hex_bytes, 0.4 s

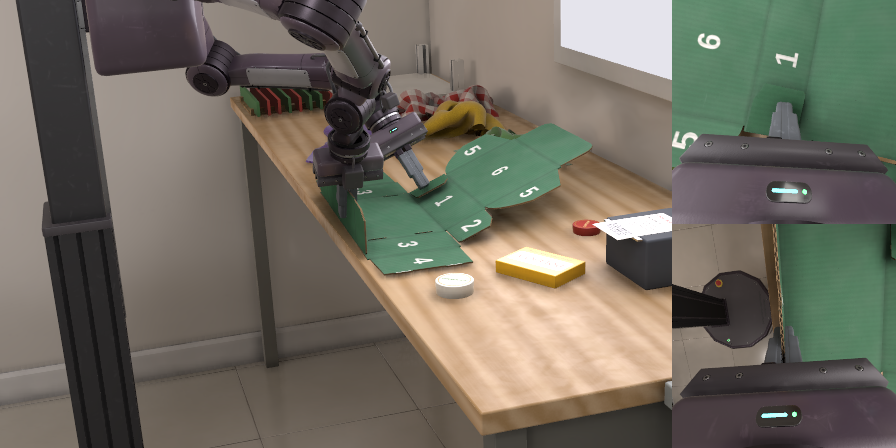R -21 545 1724, -9 93 37, 98 1 21, 3. L 121 552 1882, 45 78 -44, -89 35 -30, 0. Base. Camera 585, -2 31 95, 100 7 0

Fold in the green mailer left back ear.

800800800800800800FFF94F86E36678B7B27F7FF8800800800
